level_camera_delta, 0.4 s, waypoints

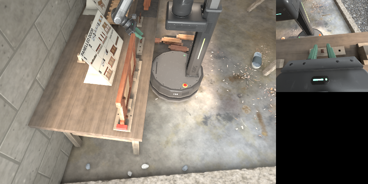R 3 977 1134, 70 71 -10, -14 0 -99, 31. Base. Camera 1849, -1 83 55, 100 2 0

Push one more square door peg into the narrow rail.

R500542501500500501500 B500500500
